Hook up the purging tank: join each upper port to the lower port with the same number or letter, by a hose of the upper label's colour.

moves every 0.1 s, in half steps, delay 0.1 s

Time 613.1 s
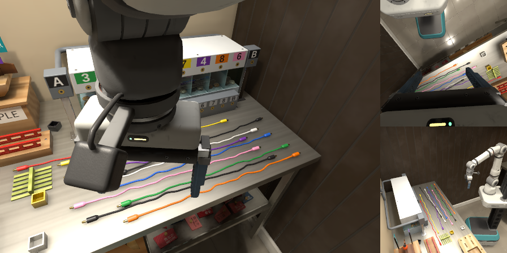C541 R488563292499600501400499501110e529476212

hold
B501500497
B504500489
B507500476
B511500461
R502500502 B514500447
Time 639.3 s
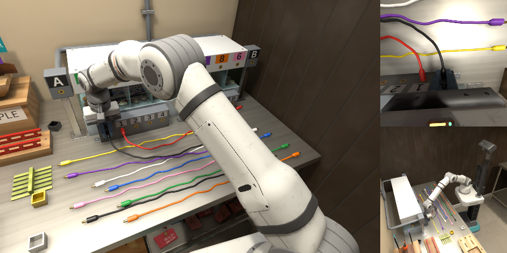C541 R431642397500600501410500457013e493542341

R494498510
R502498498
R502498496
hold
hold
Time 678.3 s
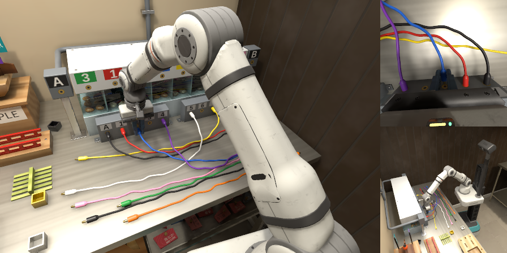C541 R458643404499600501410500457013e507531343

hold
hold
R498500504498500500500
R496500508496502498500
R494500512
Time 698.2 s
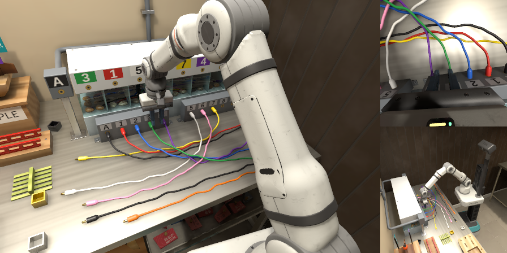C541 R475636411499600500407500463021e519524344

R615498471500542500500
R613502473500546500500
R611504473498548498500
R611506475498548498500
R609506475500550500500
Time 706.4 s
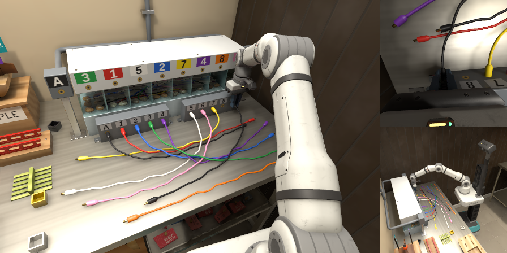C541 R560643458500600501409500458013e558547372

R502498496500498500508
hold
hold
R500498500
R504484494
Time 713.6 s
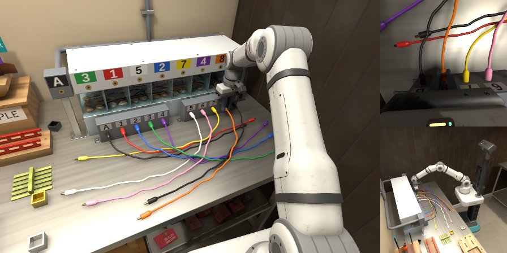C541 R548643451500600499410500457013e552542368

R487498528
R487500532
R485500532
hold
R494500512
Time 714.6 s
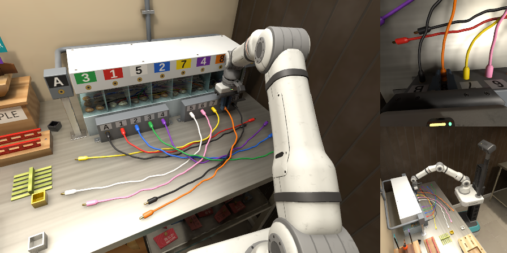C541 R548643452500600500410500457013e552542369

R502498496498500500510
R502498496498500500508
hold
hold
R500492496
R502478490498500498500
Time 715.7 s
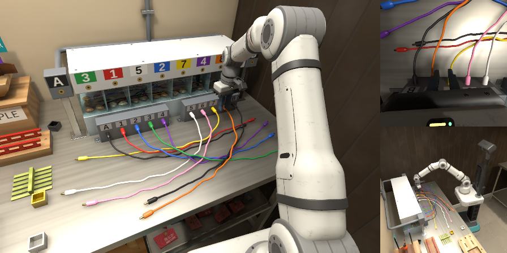C541 R542635438501600499415500447021e550531360

R441498399500462504500
R441502399500460504500
R441502401500458504500
R442504403498456504500
R442504405498456504500
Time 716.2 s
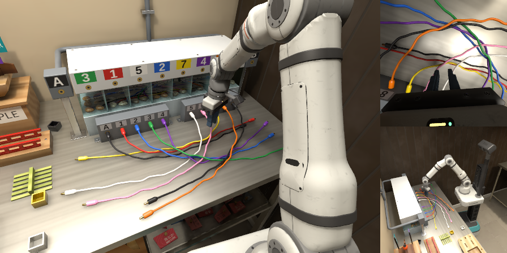C541 R527634410498600500441499419021e544516343

R442504405498454504500
R444504405498454504500
R444504405498454504500
R444504407498454504500
R444504405498454504500
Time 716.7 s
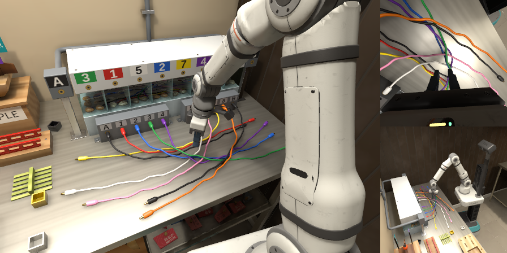C541 R513636387496600498476497403021e538508329

R442504405496456504500
R442502405496456504500
R442504405496456504500
R441504401496458502500
R439506402496460502500
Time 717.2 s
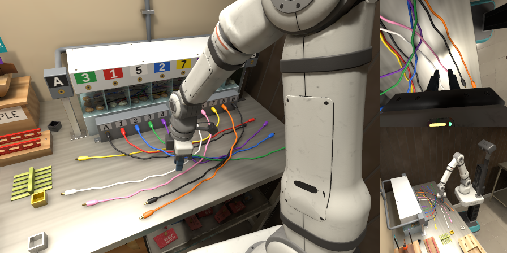C541 R496637358495600493523494403021e532504318

R440508404496464502500
R442510405496468502500
R446514413496472502500
R456520429496480502500
R469522453498488502500
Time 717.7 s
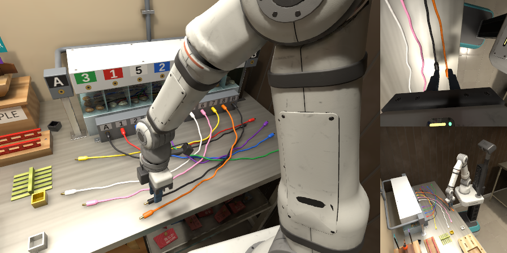C541 R481640333497599489551492415021e524503308

R483524474498494502500
R492520490
R498510498500500500500
hold
hold
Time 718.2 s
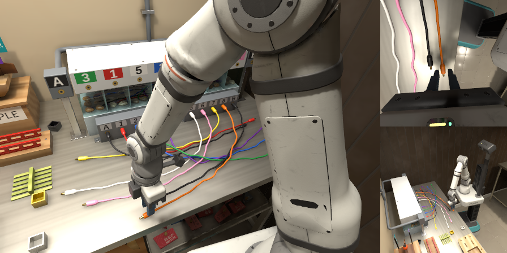C541 R478645328497599489555492417021e519506308

hold
R500514498
R502526496
R502532496498500500500
R500528498
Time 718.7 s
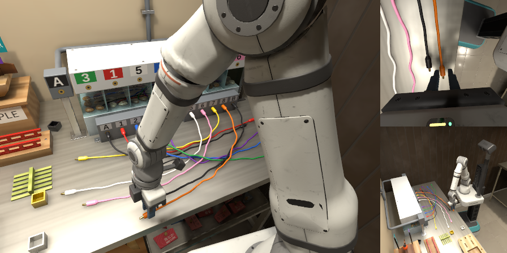C541 R478648327497599489555492417021e516507309

R500518500
R500510500500500500479
hold
hold
hold
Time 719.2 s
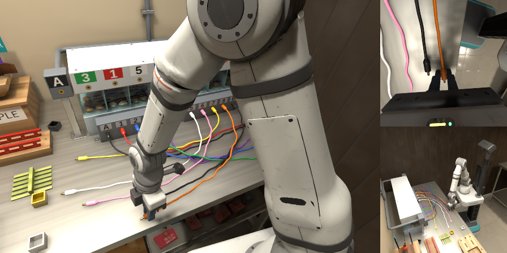C541 R478652327497599488555492417014e513509312

hold
hold
R502496502
R506486510
R513474520502504500500
R525458537502510500500
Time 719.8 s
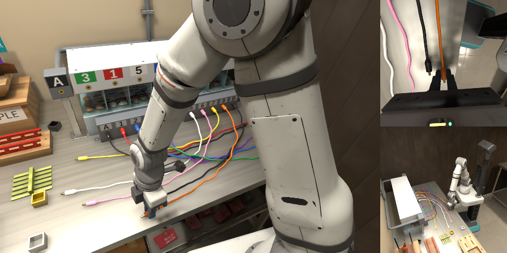C541 R479650328497599488555492417013e514509312

R537444553502516500500
R548438571502524500500
R554440583502530500500
R558446589502534500500
R560450590502536500500
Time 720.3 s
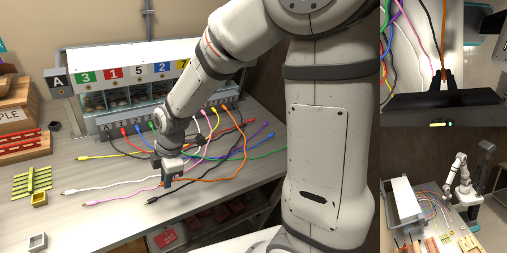C541 R490635346494599490536493407013e530502310

R560454590502538500500
R560458590502538500500
R560460590502540498500
R558462591502542498500
R558462589504542498500
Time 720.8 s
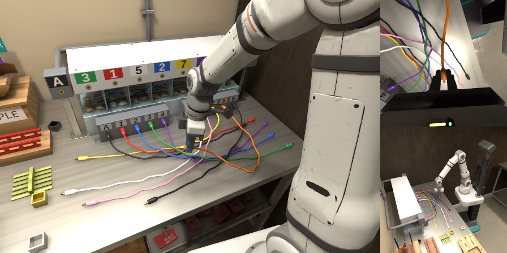C541 R507623371490599495500495400013e541500312

R558462589504542500500
R558462589504542500500
R558462589502544498500
R558460589502544498500
R558462589502542498500
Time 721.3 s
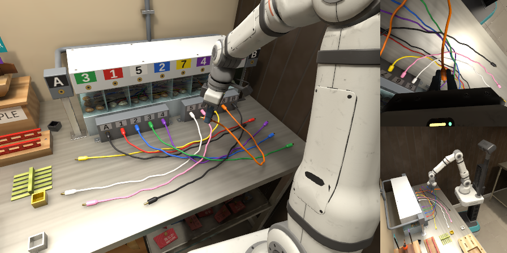C541 R521613393489599500465496407013e547502318

R560462588504540498500
R558462589504540498500
R558460593502540498500
R554464597502538498500
R549470601502536498500
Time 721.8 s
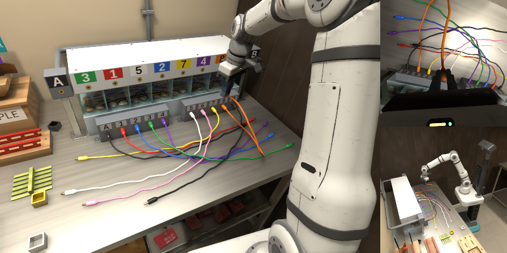C541 R538602420492599506429498429013e551506329

R541474605502534498500
R527484609502532498500
R511496608502528498500
R494508592502520500500
R486512570502514500500
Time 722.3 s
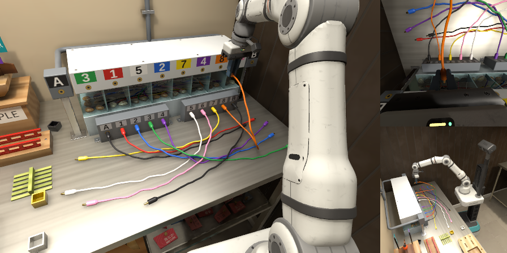C541 R545597446495600508413500451013e553520350

R485512548
R487508530502502500500
R492504514
R496500504
hold
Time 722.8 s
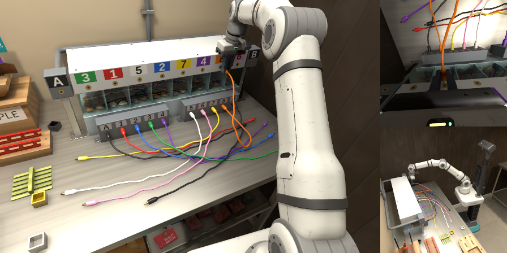C541 R542600458496599509410500457013e551531360

hold
hold
R500498504498500498500
R496498510
R494500514
R494500514498500500500
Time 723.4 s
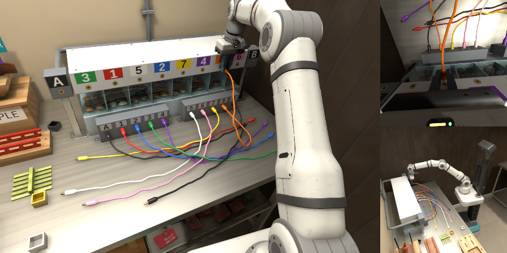C541 R541600459496600509410500457013e550533362

R492500518
R491500522500500500500
R489500524
R489500524
R489502528
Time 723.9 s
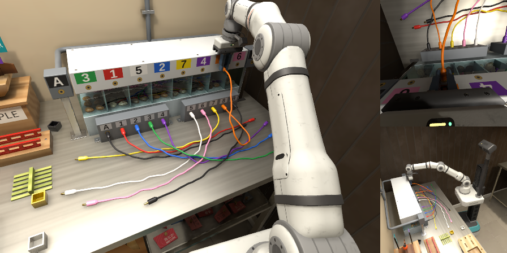C541 R540600463497600505410500457013e549540367

R487502530
R489502526
hold
R494500512
R500500500
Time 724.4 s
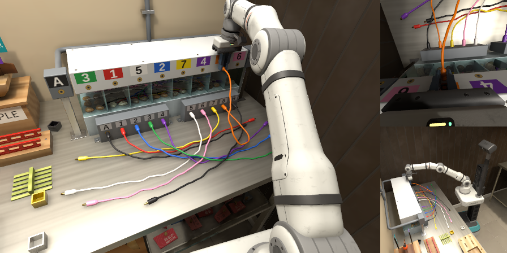C541 R540600464497600505410499457013e549543369

R502500496
hold
hold
hold
R502498496500500500510
R502498496500500500508
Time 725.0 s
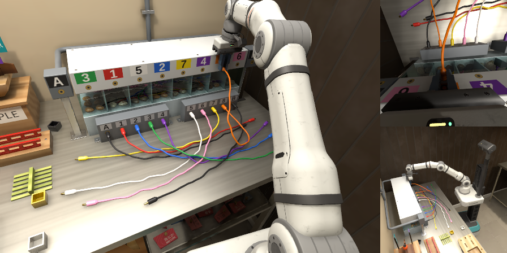C541 R540600464496600508410500457013e549538366

hold
hold
R502498498
R504488490498500500500
R503474476
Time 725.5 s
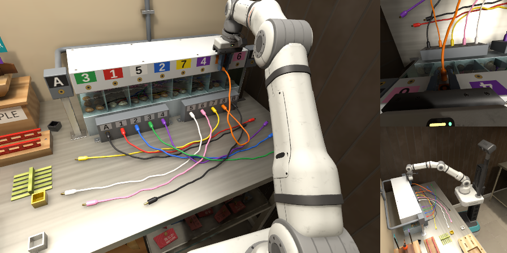C541 R540600463496600508410500457021e549537365

R495464450500494500500
R482460422502486500500
R467466401504480502500
R455478391506474504500
R447490389504472504500
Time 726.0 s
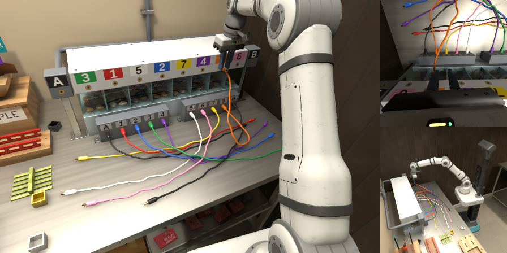C541 R538593450496600509413500451021e549521350

R443496389504470504500
R443498393504468504500
R443500393504466504500
R443500393504464506500
R441500395504464508500
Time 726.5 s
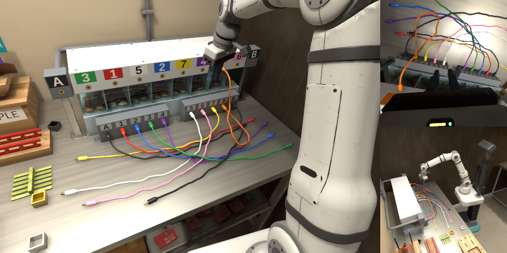C541 R524590421489599512430501429021e547504324

R443500397502462508500
R443502397502462506500
R443502397502462508500
R443500395502462508500
R443498397502460508500
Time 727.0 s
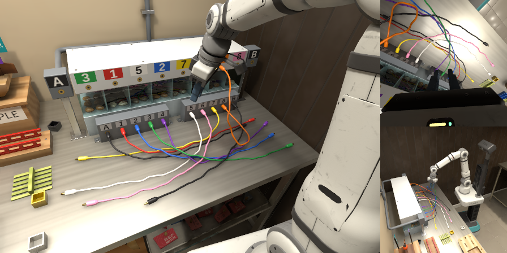C541 R508591392480597511458501409021e549497302

R441500397500460508500
R441504397498462510500
R443510397498462510500
R445524401500462510500
R448540405498464508500
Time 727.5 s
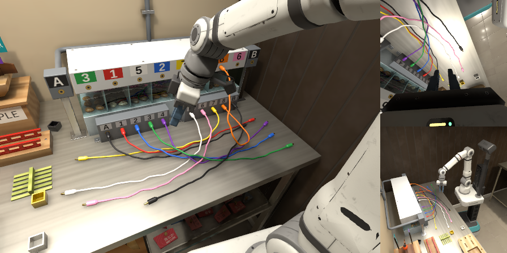C541 R491592361469595502497501400021e553495288

R454564419496464508500
R460586435496466508500
R471604455498468508500
R483614470498468508500
R492616486496472506500
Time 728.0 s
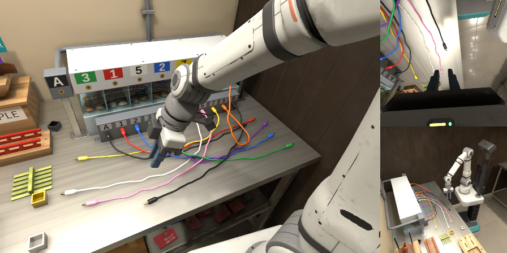C541 R480611340464593490529501404021e548496292

R498612498496476504500
R500598500498480504500
R500578500500486504500
R500554500500492502500
R502536500
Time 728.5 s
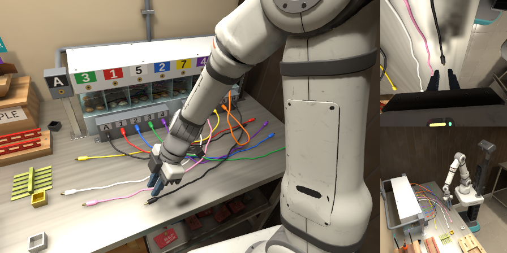C541 R480638339463591481547500412021e530504315

R500518500
hold
hold
hold
R500514500500498500500
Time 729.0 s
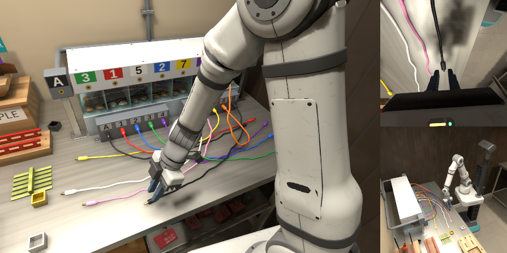C541 R480644339463591480549500413021e526506320

R500528500
R500532500500498502500
R502526500
R502518500
R500510500500500500479
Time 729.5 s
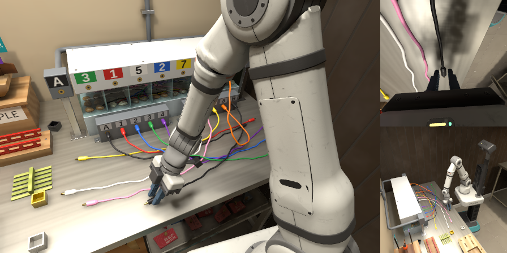C541 R480650339463591479551501414021e523510325

hold
hold
hold
hold
hold
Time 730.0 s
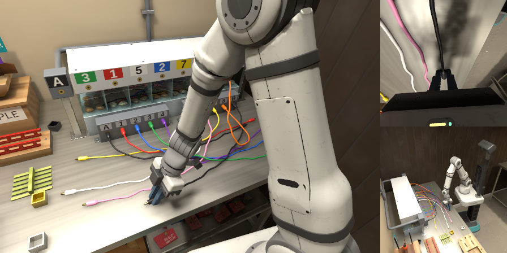C541 R480652339463591479551501414014e522511326

R502496500
R510486504502502498500
R522474511502504496500
R547462523502508494500
R573456534504512492500
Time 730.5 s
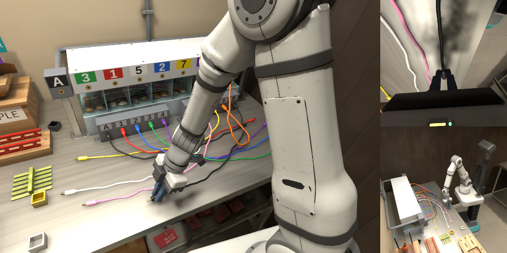C541 R483648340464591481549501413013e525509323

R595460544504516492500
R607470549504520492500
R613478553504522490500
R615482553504522490500
R615486551502524490500
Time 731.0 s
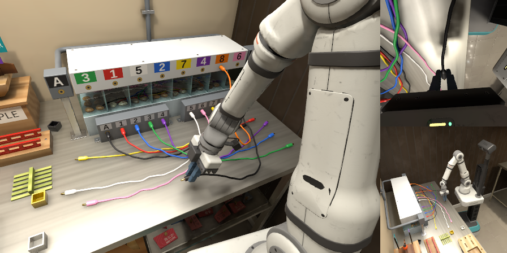C541 R510639353468594490533501406013e543502317

R613488553502526490500
R613488553502528490500
R613488553502530492500
R615488553500530492500
R613488553500530492500
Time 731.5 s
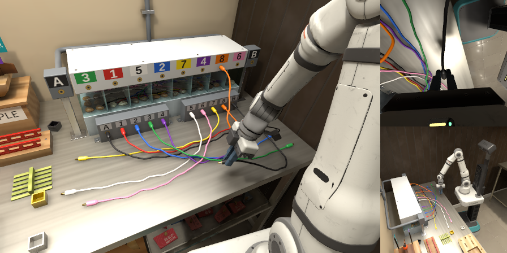C541 R541635368473596499508501400013e555501316

R613488553500530494500
R613488553500532496500
R613488553500532496500
R613488553500532496500
R613488553500532498500
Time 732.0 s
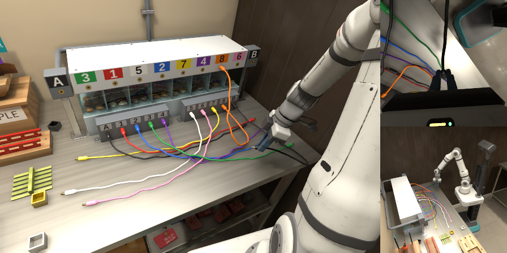C541 R572631382477597505479500402013e566503320

R611488555502532500500
R606484561502532500500
R598476568502532500500
R584466582502532502500
R564458594502532504500
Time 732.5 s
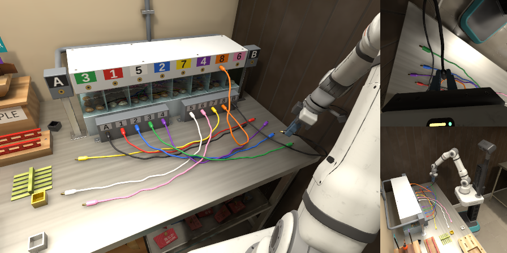C541 R600626399479597513451501413013e578508327

R535450601504530504500
R509444606504530504500
R485440604506528504500
R467440605506528504500
R459440603506528506500
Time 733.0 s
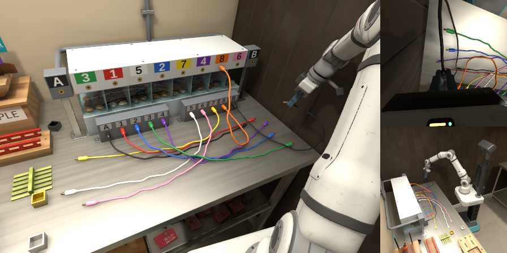C541 R604612427480596522428501430013e581514337

R455444603508526506500
R453452605508524506500
R451460607508522506500
R451472607510520504500
R453486605510518504500
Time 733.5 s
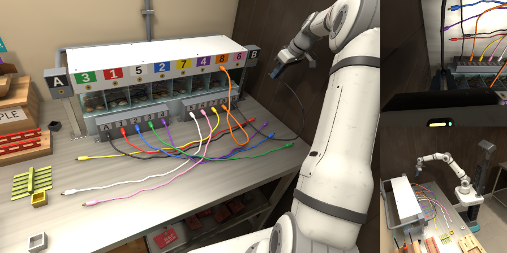C541 R591598455481593532414500448013e576521348

R458498591510514504500
R468510573508510504500
R477512551506506502500
R485510532504502502500
R492504516
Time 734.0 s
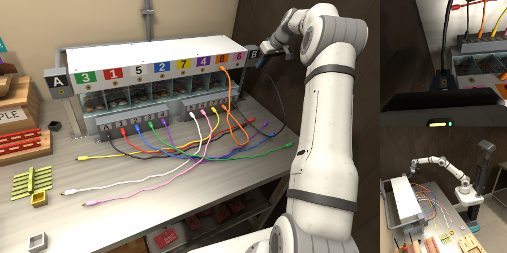C541 R581599475482590539410501457013e573534361

hold
hold
hold
hold
hold
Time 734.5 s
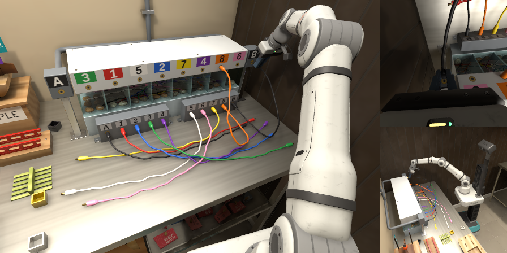C541 R581600477481590540410500457013e572535362

hold
hold
R500500504
R498500510502500500500
R496500512
R494500514
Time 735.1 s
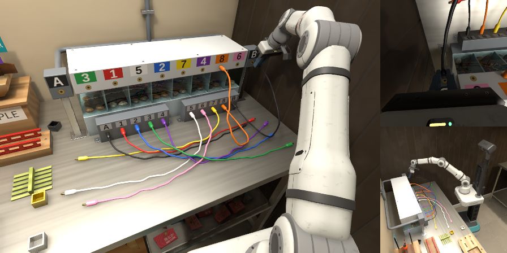C541 R580600478481590540410501457013e572536363

R490500518
R489502522
R489504526
R487504530
R487506530
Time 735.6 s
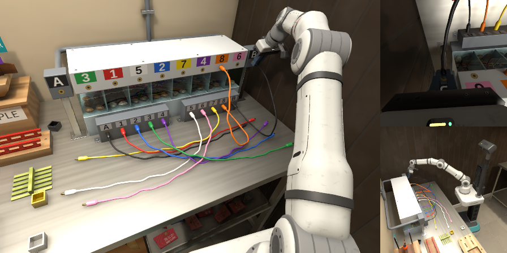C541 R579600480482590539410500457013e572542367

R485506534506502502500
R485508534
hold
R494502512
R502498496
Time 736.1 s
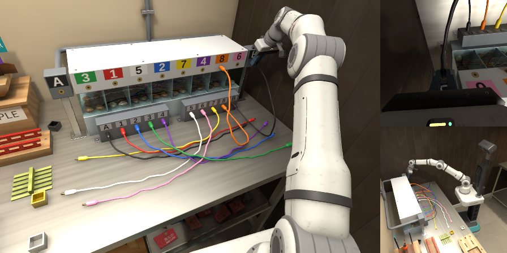C541 R578600482482590539410500457013e572545369

R504498492
hold
R504496492
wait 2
R502500498
R498502504496500498500
